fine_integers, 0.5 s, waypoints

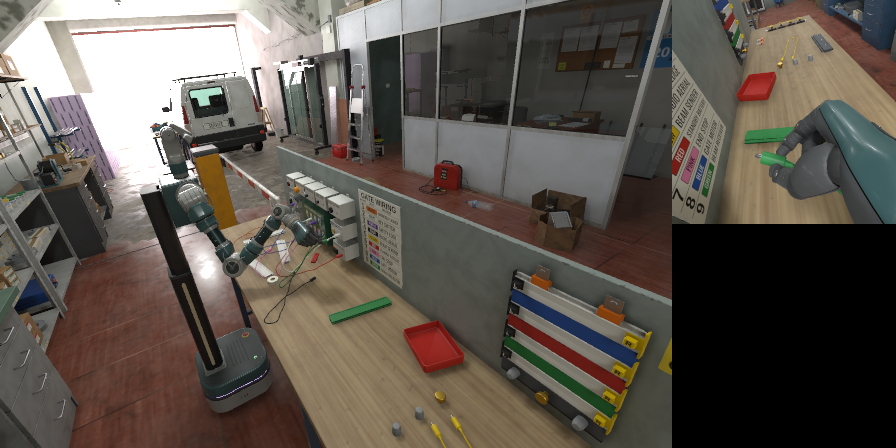R 483 -534 1095, 69 -32 -65, -40 -92 2, 1, tips 15 37 124, 16 60 125, 7 45 62, -10 43 56, -22 42 51. Base. Camera -6 -1667 1763, 40 81 -44, 86 -49 -11
48313,-53445,109476,26385,-5374,12041,104,1521,3660,12394,1556,5992,12509,673,4536,6228,-986,4287,5570,-2180,4165,5098,0,0,0

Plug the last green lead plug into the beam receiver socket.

52077,-47130,116656,29217,-297,10016,0,1712,5699,11612,1898,3990,11714,669,4539,6221,-996,4309,5535,-2138,4148,5149,13,7,4
